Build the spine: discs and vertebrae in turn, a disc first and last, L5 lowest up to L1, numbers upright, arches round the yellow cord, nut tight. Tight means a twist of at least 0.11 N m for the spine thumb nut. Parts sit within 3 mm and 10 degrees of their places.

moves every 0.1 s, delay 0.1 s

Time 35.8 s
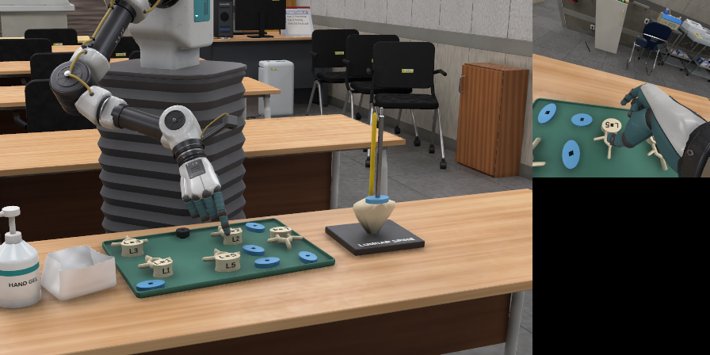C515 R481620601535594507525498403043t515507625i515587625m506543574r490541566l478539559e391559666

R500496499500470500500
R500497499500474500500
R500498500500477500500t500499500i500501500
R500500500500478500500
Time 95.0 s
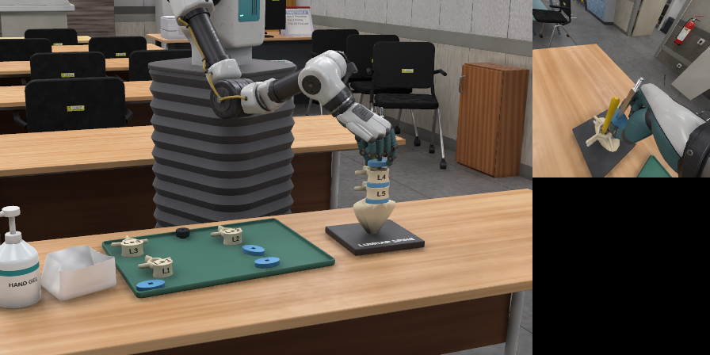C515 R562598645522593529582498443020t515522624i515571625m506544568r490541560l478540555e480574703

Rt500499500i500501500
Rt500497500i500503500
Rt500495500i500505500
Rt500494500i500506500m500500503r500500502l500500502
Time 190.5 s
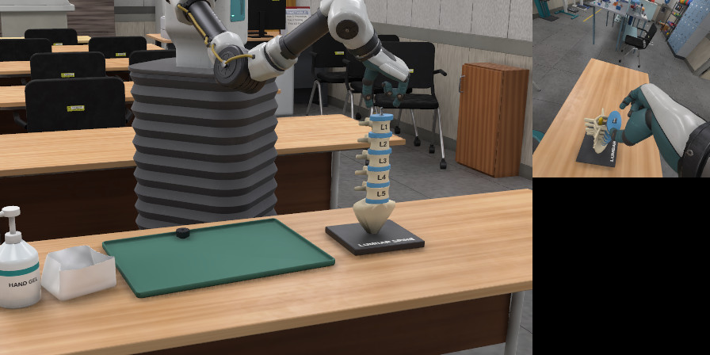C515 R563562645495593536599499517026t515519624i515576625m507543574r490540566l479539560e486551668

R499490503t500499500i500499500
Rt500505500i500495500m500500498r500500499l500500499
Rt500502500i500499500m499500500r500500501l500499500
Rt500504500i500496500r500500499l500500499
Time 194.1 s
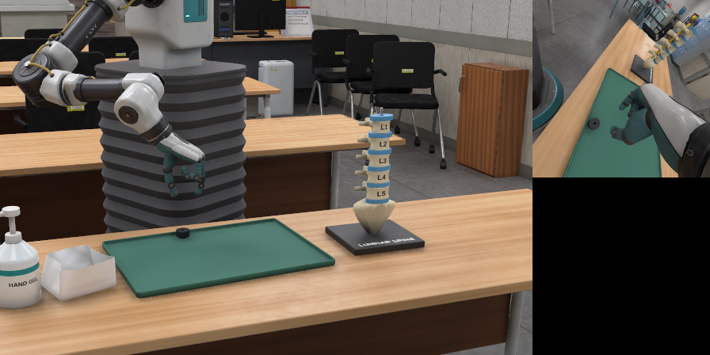C515 R455620644500600501595500531022t515521624i515573625m506543574r490540566l478539560e369561680

R495522508499498500500
hold
hold
hold
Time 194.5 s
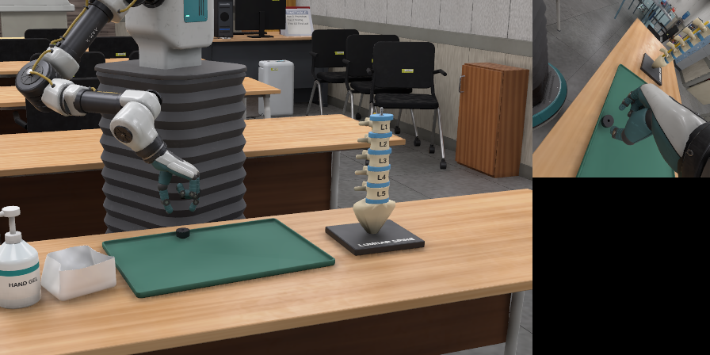C515 R453626646500600500594500533022t515521624i515573625m506543574r490540566l478539560e369564683

hold
hold
hold
R502499500
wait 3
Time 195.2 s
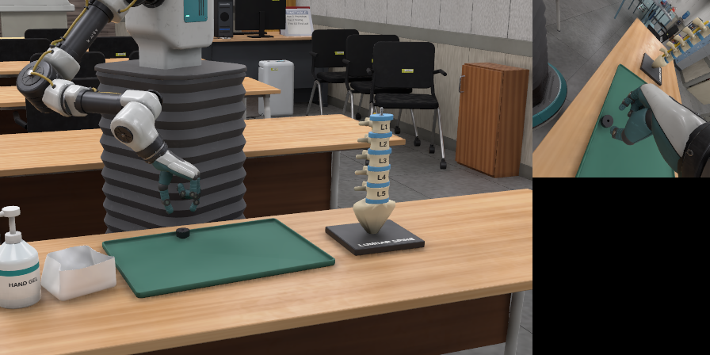C515 R454626646500600500594500533022t515521624i515573625m506543574r490540566l478539560e370564683

R502512501
R503524501
R503530502
R502526501
R500520501
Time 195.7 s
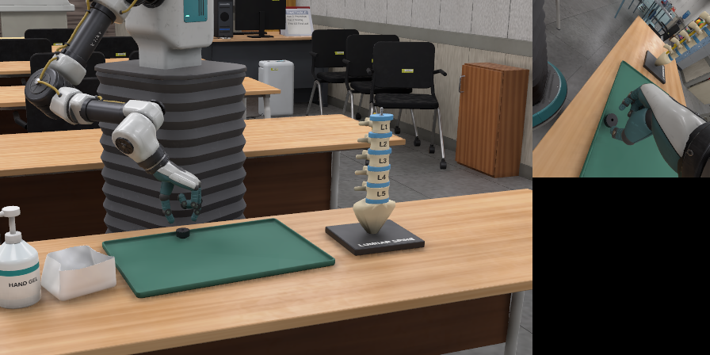C515 R454634646500600500594500533022t515521624i515573625m506543574r490540566l478539560e375571688

R500515500
R500508500
R501503501
hold
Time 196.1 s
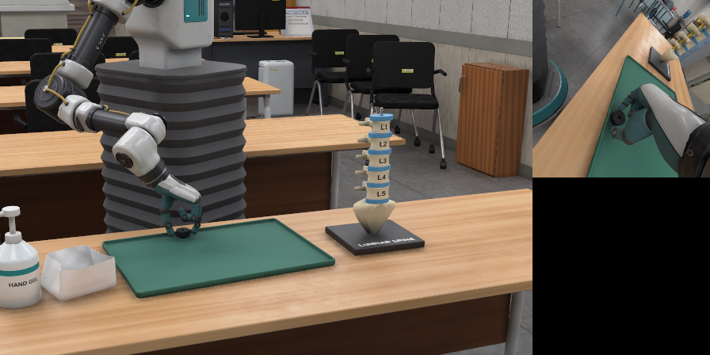C515 R454640646500600500594500533022t515521624i515573625m506543574r490540566l478539560e378573690

Rt500506500i500494500
Rt500512500i500488500
Rt500502500i500498500l500500499
Rt501506499i501495499m500500499r500500499
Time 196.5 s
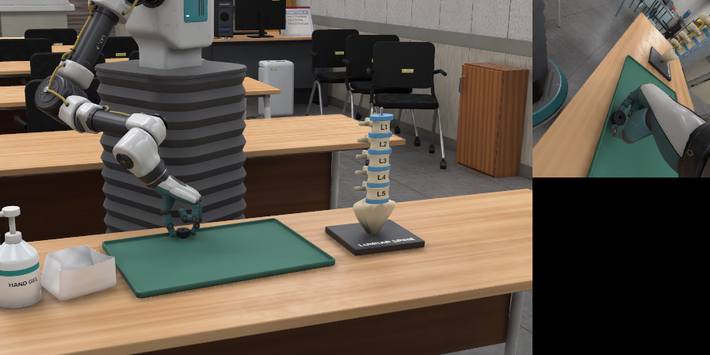C515 R454640646500600500594500533014t515526625i515567626m506543574r490540566l478539560e378573690

Rt501511497i501490497m500500497r500500497l501500497
Rt501514496i501487496
Ri502487496m500500497r500500497l501501497
Rt501514496i502486496m500500497r500500497l501501497
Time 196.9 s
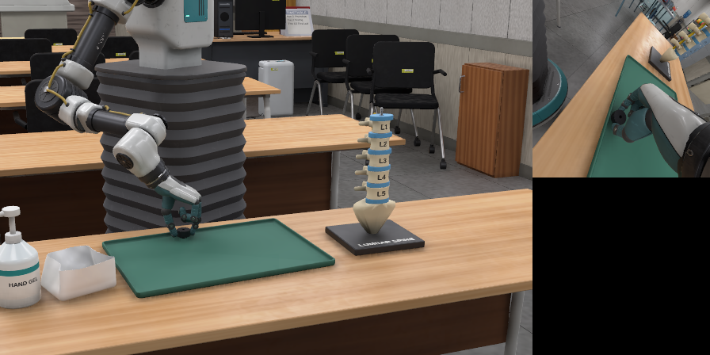C515 R454640646500600500594500533012t515528624i515566625m506543571r490540564l479539557e378573690

Rm500500497r500500497
Rm500500497r500500497l500500498
Rm500500497r500501497l500500498
hold
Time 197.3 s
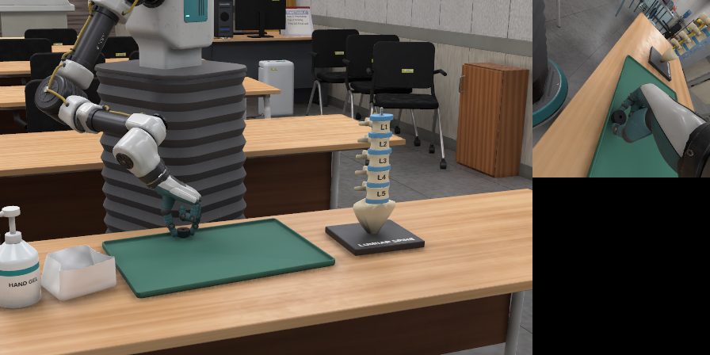C515 R454640646500600500594500533012t515527624i515566625m507543567r490540560l479540554e378573690

R500491500m500500497r500501498l500501498
R500479500
R503465496
R507455490500501500500m500501498r500501498l500501499
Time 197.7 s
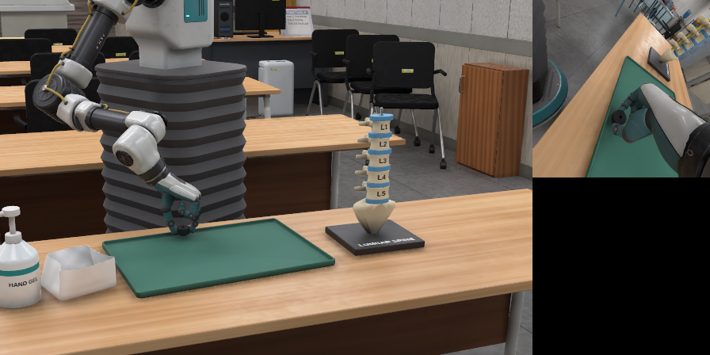C515 R454636646500600500594500533012t515527624i515566625m507544564r490541558l478541552e375570687

R513448479
R519445469500502500500
R525444461500503500500m500501500r499501499
R529445457500504500500
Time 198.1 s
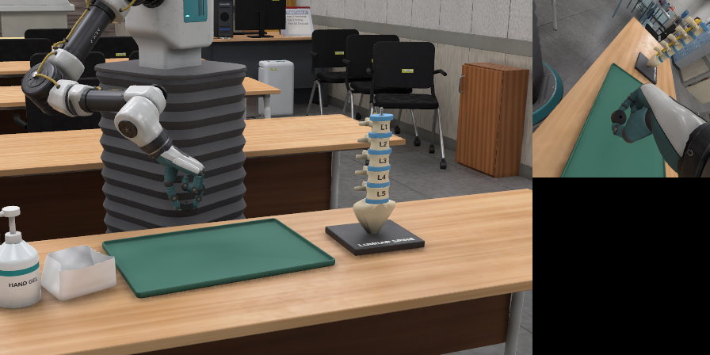C515 R459617638500600500595500531013t515527624i515566625m507545562r490542556l478542551e377563676

R532445457500503500500
R535447459500503501500
R538448461
R541448463
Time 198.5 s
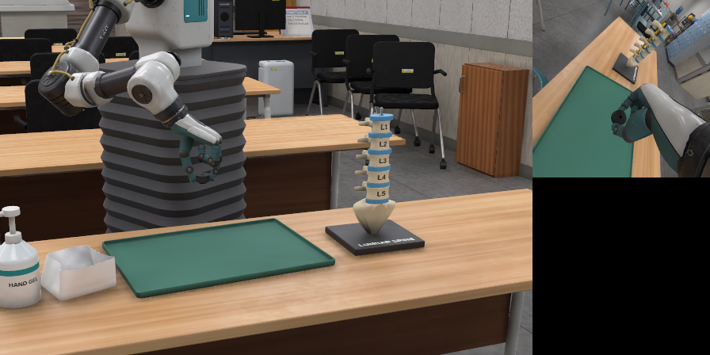C515 R471598622500600500596500528013t515527624i515566625m507545563r490543556l478542551e397564666

R544448466
R546449470499499500500
R550449474499497500500
R553450479499495499500
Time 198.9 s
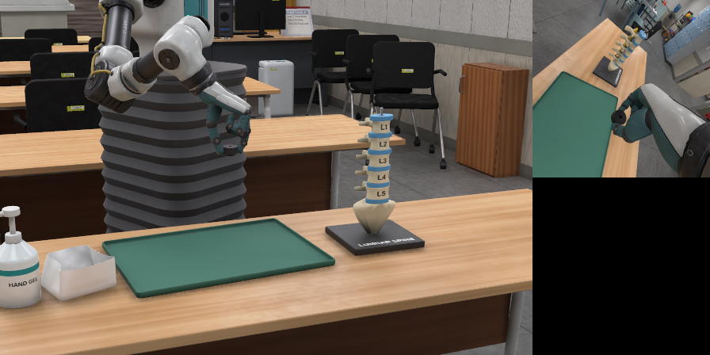C515 R488579609499600500596500528013t515528624i515566625m507545563r490543556l478542551e426556659

R555452486500493500500
R556455493499491500500
R551463501499490500500
R541475507499490500500
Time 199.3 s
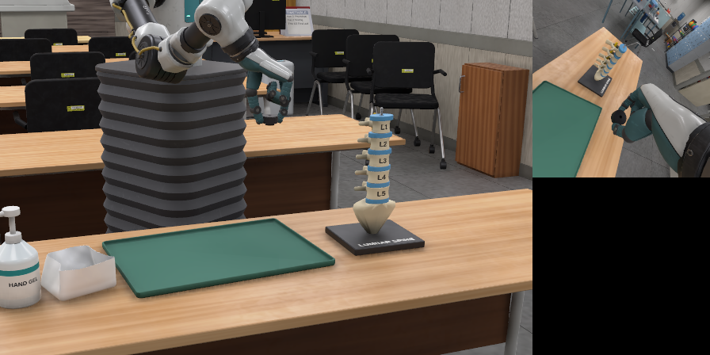C515 R508563605500600501593500537013t515528624i515566625m507545563r490543556l478542551e452537657

R526487508499493500500
R512494505
R503497502499499499500
hold
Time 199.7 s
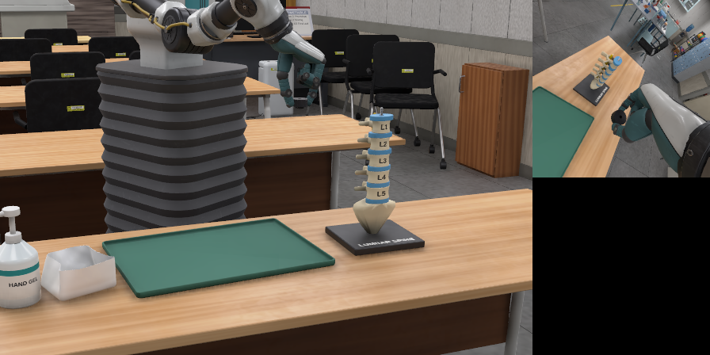C515 R518558607499600500590501545013t515528624i515566625m507545563r490543556l478542551e458529658

hold
hold
hold
R499498503
R498498504
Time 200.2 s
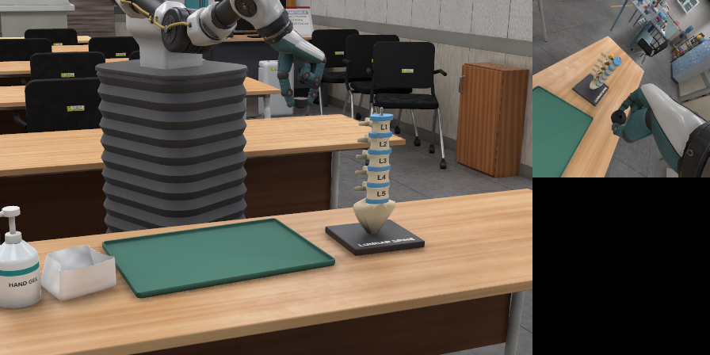C515 R518558606500600500589500545013t515528624i515566625m507545563r490543556l478542551e458530658

hold
hold
hold
B500500501
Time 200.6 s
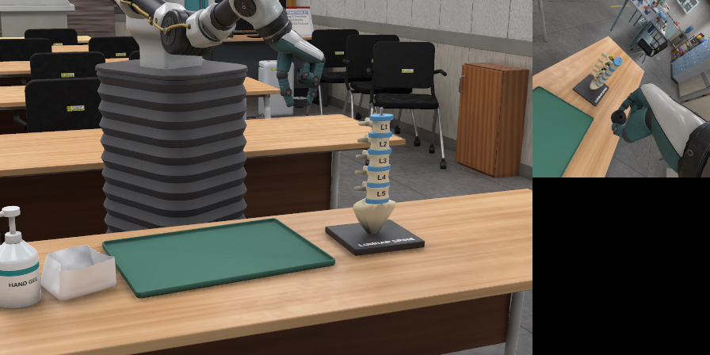C515 R517558607500600500589500545013t515528624i515566625m507545563r490543556l478542551e458531659

R500498502 B500498507
B500495520
B501490536
B502487550
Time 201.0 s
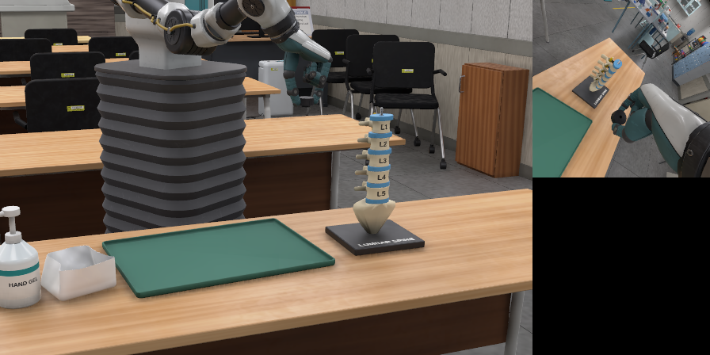C515 R524558610500600500587500549013t515528624i515566625m507545563r490543556l478542551e462531658

B502484562
B502482570
B502481576
B503480579
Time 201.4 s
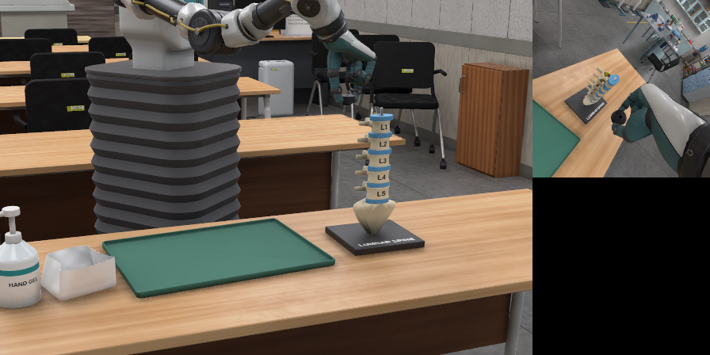C515 R548558622500600500576500565013t515528624i515566625m507545563r490543556l478542551e477530658

B503480577
B502482571
B502484564
R498497502500500500500 B501486554
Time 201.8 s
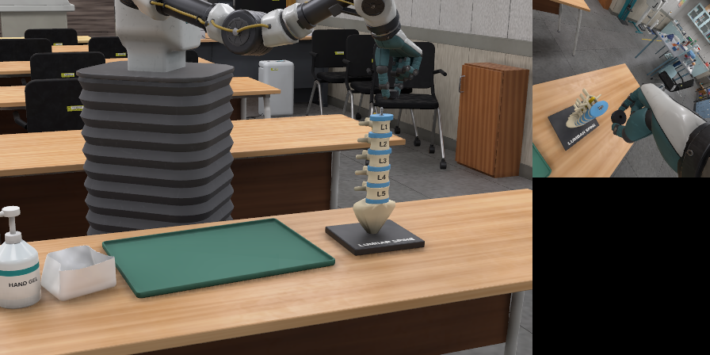C515 R570558641500600500561500579013t515528624i515566625m507545563r490543556l478542551e494531662

B501489541
R498498501 B500494525
hold
hold
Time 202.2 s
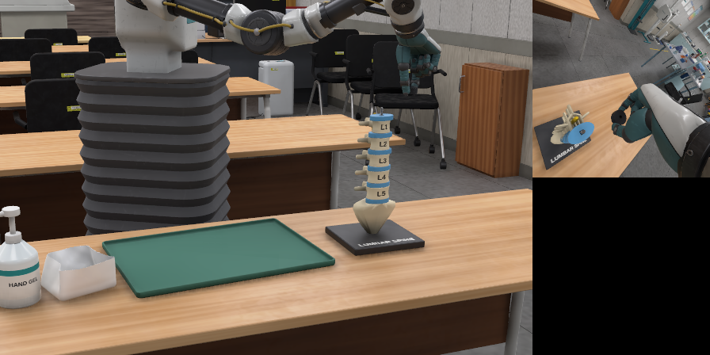C515 R578558650500600500554500584013t515528624i515566625m507545563r490543556l478542551e500530665

hold
hold
hold
hold
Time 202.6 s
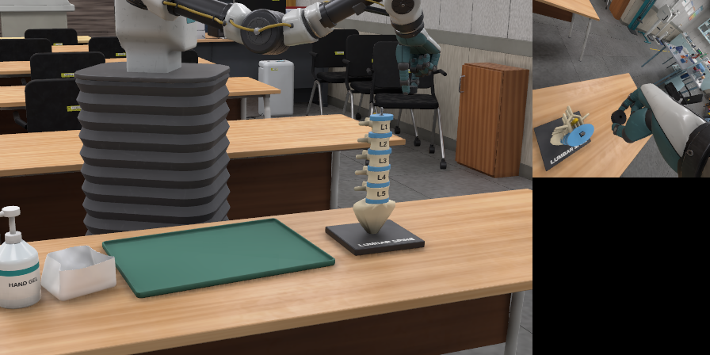C515 R578558650500600500554500584013t515528624i515566625m507545563r490543556l478542551e500530664

hold
hold
R498498502
R493499500
R487501498
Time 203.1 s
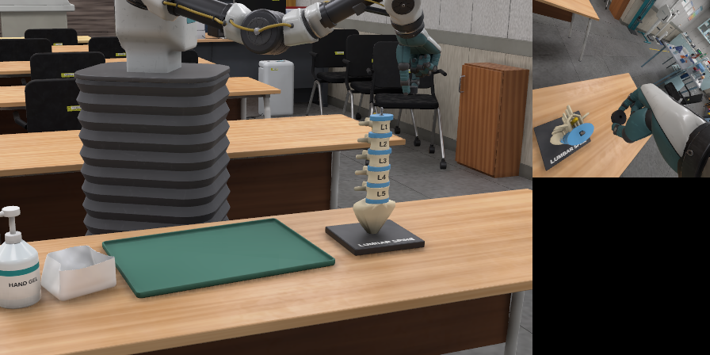C515 R577558650500600500554500584013t515528624i515566625m507545563r490543556l478542551e500531664

R479503496
R473504495t500514496r500501500
R469505494
R470506495
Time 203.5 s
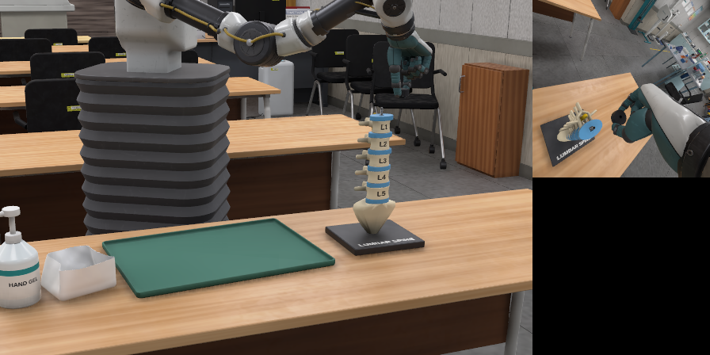C515 R570560648500600500554500584013t514528624i515566625m507545563r490543556l478542551e493541660

R477506497
R485506499
R493504500
R497504501
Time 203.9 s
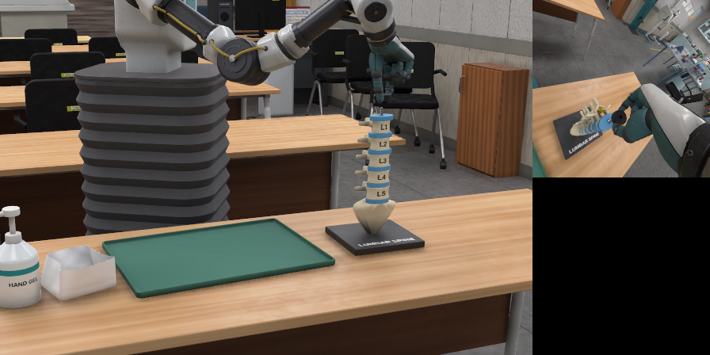C515 R562563646500600500554500584013t514528624i515566625m507545563r490543556l478542551e487547656

R499503501
R499503501
R499502501
R499502501
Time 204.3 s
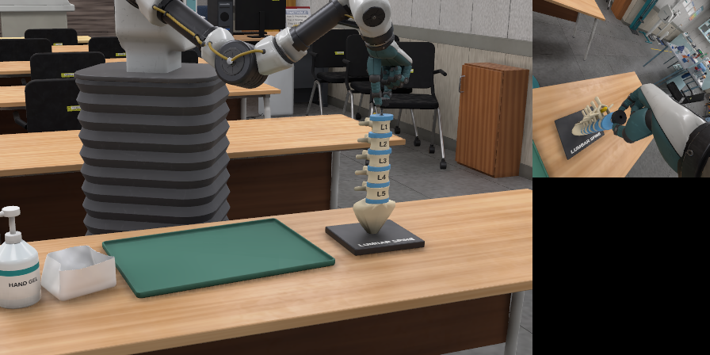C515 R562565646500600500554500584013t514528624i515566625m507545563r490543556l478542551e487547656

R499502501
R499501501
R499500501
hold
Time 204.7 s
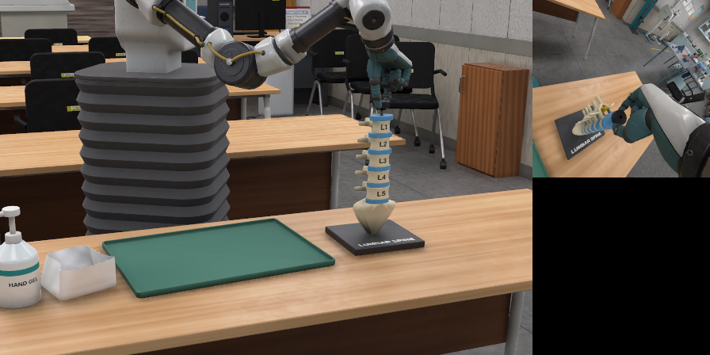C515 R562566646500600500554500584013t514528624i515566625m507545563r490543556l478542551e486548656

Rt502514497
hold
hold
R499500502
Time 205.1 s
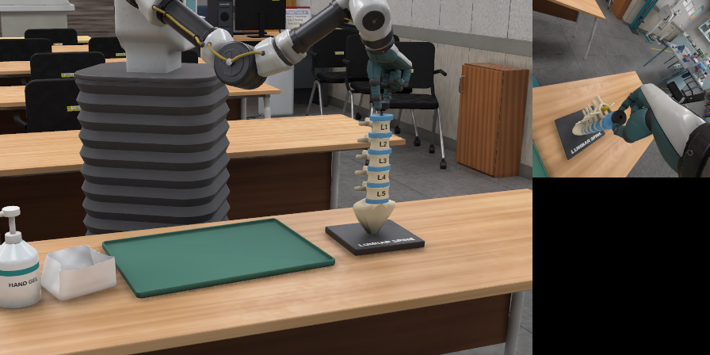C515 R562566646500600500554500584013t514528624i515566625m507545563r490543556l478542551e486548656

R499502502
R499504502
R499503501
hold
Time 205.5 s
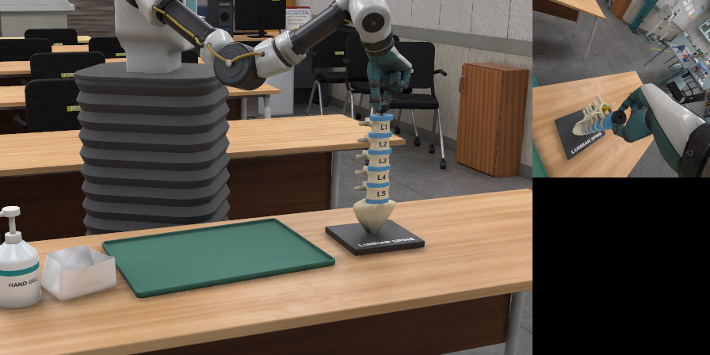C515 R562567646500600500554500584013t514527624i515566625m507545563r490543556l478542551e486549657

hold
R499499501500523500500
R499499501500545500500t502512497i502488497
R499499502500561500500i502489497
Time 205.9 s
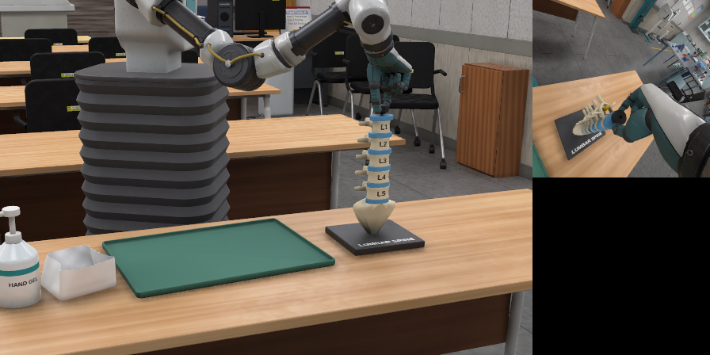C515 R562568646500600500566500575013t514528624i515566625m507545563r490543556l478542551e482554656

R499499502500564499500t502511497
R500499502500564499500i502490498
R500499502500563499500i501489498
R500499502500562500500i501488497
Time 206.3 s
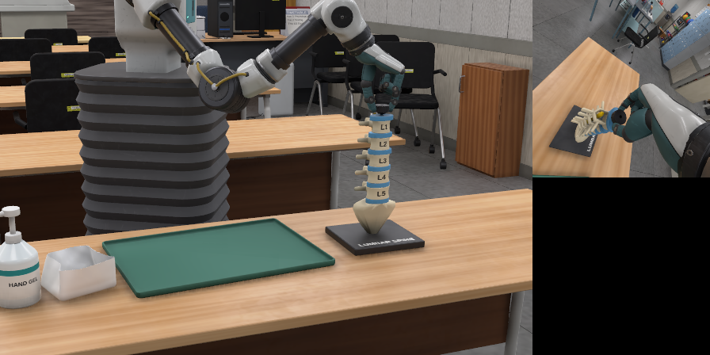C515 R562568646500600500600500505013t514528624i516567625m507545563r490543556l478542551e477565668

R500499502499562500500
R500499502499562501500i501490497
R500499502499563501500
R500499502500563501500
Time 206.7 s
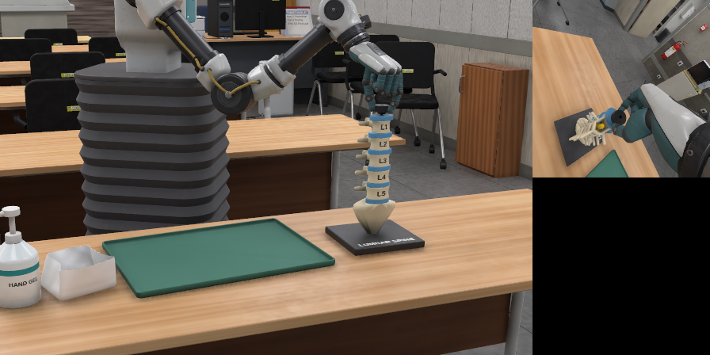C515 R562568646500600501574500432013t515527624i515566625m507545563r490543556l478542551e485565686

R500499502499564500500
R500499501499564500500t502513497i502489497
R500499501499563500500t502511498i502490498
R499498501499546501500t501504499i500496499
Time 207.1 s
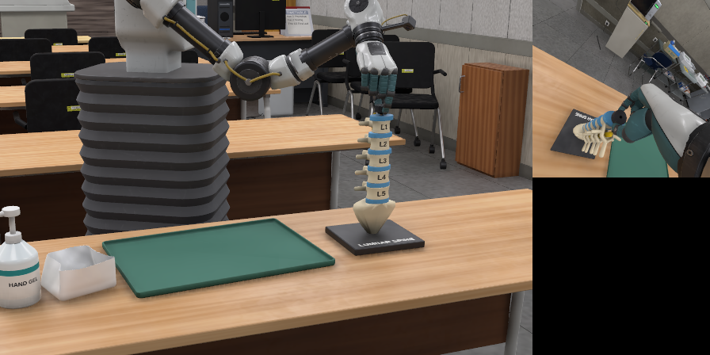C515 R563568646501600500502500400013t514527624i515566625m507545563r490543556l478542551e495554692

Rt501499500i500501500
R499499502500507501500t501497500i500503500
R499498502t501496500i500505500
hold
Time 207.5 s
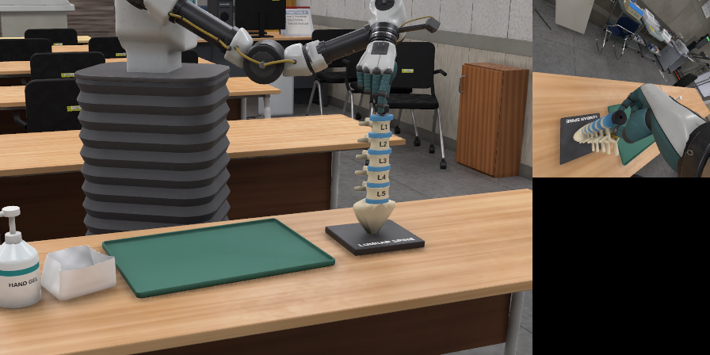C515 R563568646500600500471499404017t514525624i515569625m507545563r490543556l478542551e498549692

Rt501497500m500499504r500499502l500499501
Rm500499506r500500504l500499503
Ri500501500m500500506r500499504l500499503
Rm500500506r500497504l501498506
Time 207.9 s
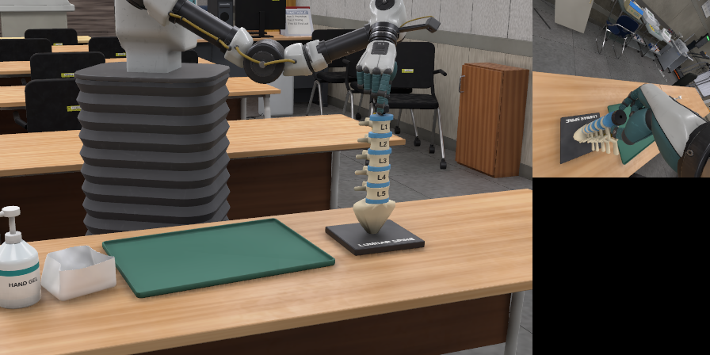C515 R563568646500600500471500404021t515522624i515572625m507544567r490543559l478541553e498549692

Rm500499505r500497504
Rm500499504r500498504l501499504
Rr500500502
Rr500500502
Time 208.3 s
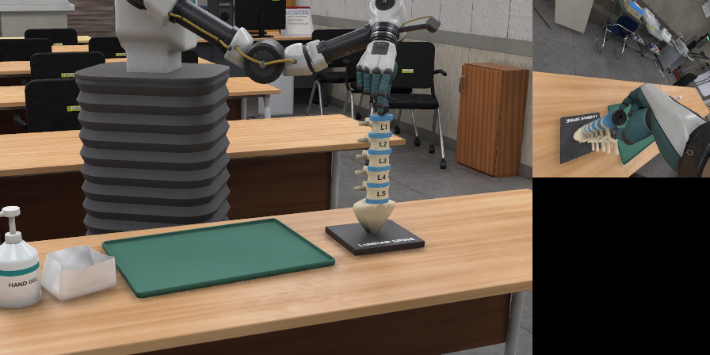C515 R563568646500600500471500404022t515521624i515573625m507543574r490540564l479539559e498549692

R499498501500492499500l500500501
R499498501500470499500r500500502
R498498501500450500500r500501501
R497497501500438500500
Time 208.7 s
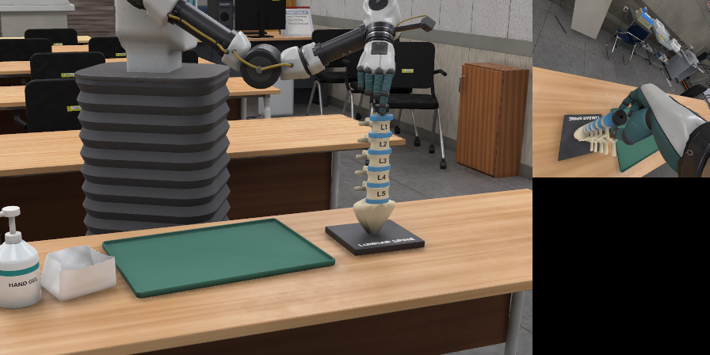C515 R563568646500600500502500400022t515521624i515573625m507543574r490540566l478539560e494556692

R498497501500435500500
R499497500499434500500
R499498501499435500500
R499498501499436500500
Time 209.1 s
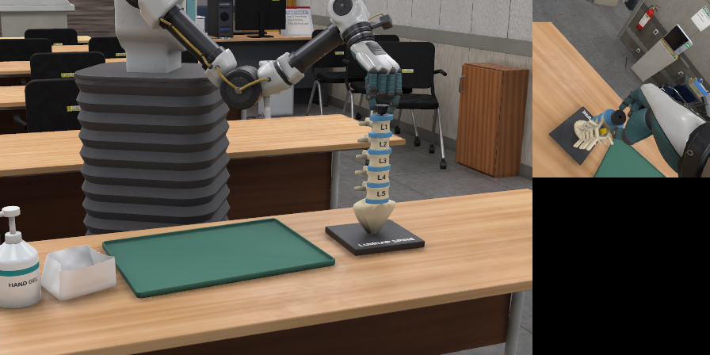C515 R562568646500600500575500434022t515521624i515573625m507543574r490540566l478539560e484566684

R499498502500437500500
R499498501500437500500
R499498501501438500500
R499498501501437501500
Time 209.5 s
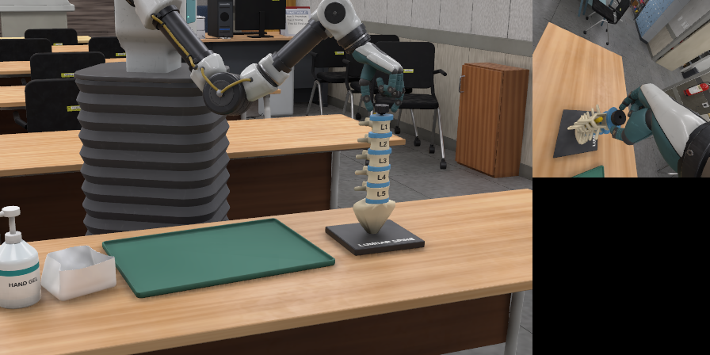C515 R562568646500600499600500509022t515521624i515573625m507543574r490540566l478539560e477564665

R499498501501436501500
R500498501501437500500t500505499i500495499r500500499l501500499
R499498501501440500500t500504500i500496500r500500501l501500500
R499497501501458500500t500504500r500500501
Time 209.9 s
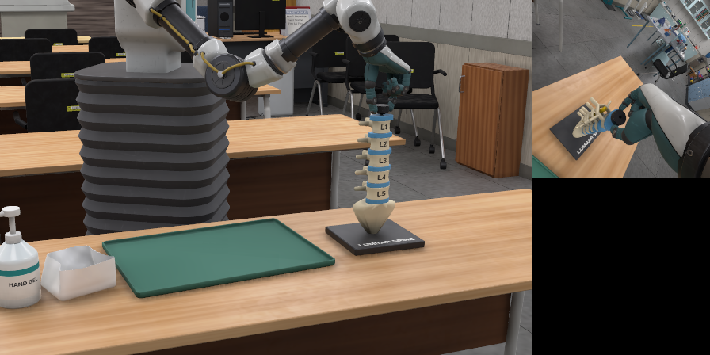C515 R563568646500600499563501578017t515524624i515570625m507543574r490540566l479539559e485551657

R499497501501478500500t500502501i500497501
Rt500498500i500496500
R498498501500501500500t500502500i500498500r500500499
R498498501499519500500t501507498i501495498m500500498r500500497l500500498
